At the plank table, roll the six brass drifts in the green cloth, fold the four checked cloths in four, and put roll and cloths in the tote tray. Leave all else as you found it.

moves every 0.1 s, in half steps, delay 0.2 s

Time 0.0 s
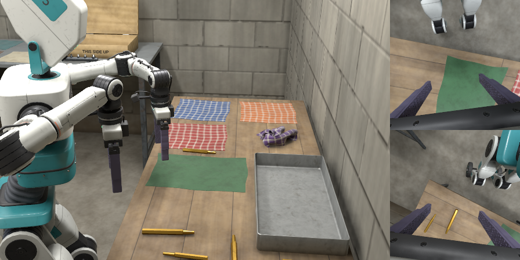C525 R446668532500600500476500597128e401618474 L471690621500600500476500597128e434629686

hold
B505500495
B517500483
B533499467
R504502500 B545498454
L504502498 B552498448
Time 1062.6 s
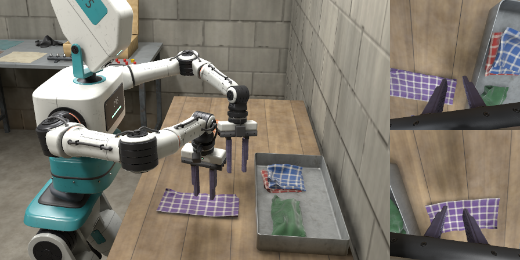C525 R511701563503599513406498534042e470625490 L537701602500597478599504516042e495626678

R568526512500480500500 L492524453500518500500
R556522514500486500500e526516547 L493522460500514500500
R544518513500490498500e521508542 L497516470500510498500
R531512510500492498500 L497512476500508500500
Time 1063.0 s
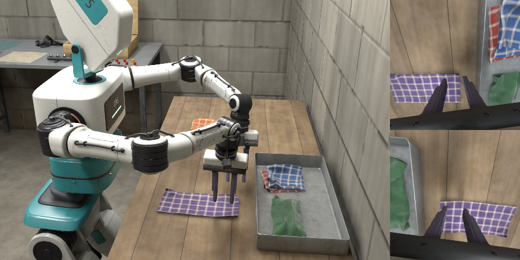C525 R524705563499599514402497517042e476631499 L536705594496597478600504498042e497629670

R517506506 L498508486500504500500
L500502496
hold
R500500500
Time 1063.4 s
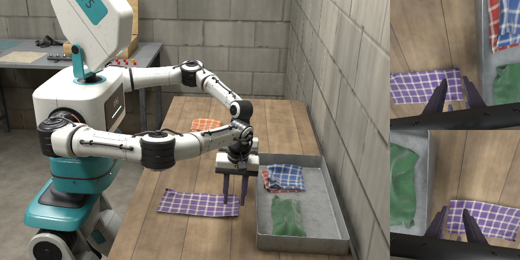C525 R533709566497599514401496509042e479633506 L535709588494597478599504491042e498632665

hold
hold
R498510502514500498500 L500510500512500499500
R498518504528500499500 L498518502526500497500
R498522500532500498500 L498520498530502499500
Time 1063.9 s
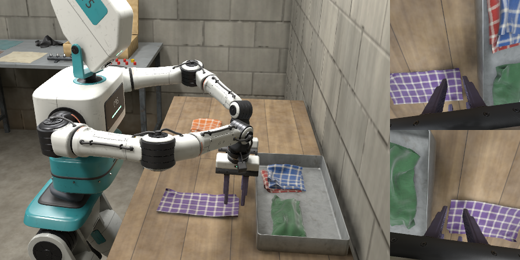C525 R533709566498599514401497510042e479633506 L535709588494597478599504491042e498631665

R498518502530500497500 L498518500528502499500
R498510504518502498500 L498512502516500498500
hold
R500500502
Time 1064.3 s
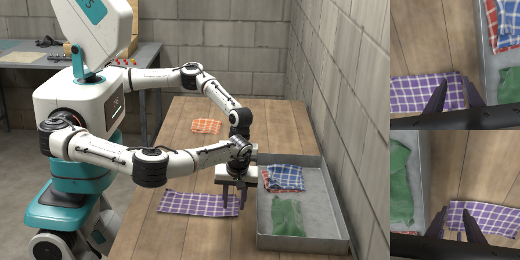C525 R533713566500594535400497509042e475640496 L535713588495600498599504490042e499631652

hold
hold
hold
R500512500 L500514500e501502494
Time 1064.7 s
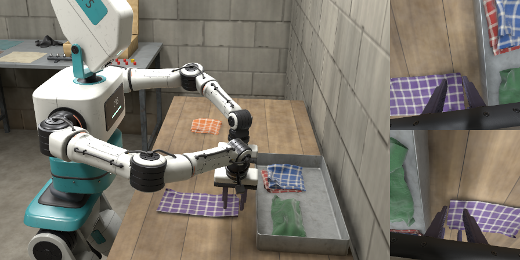C525 R533713567500593537401497509042e474641495 L535714589496600500600504491042e499631651

R500522500 L500526500e501504492
R500526500 L500530500e501510494
R500522500 L500526500e502514496
R500516500 L500520500e502512496
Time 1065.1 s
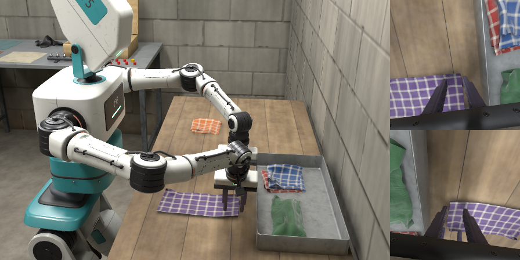C525 R533715567500593537401496510042e474642495 L535715588496600500600504491042e499631650

R500512500 L500514500e500508500
Le500506502
hold
hold
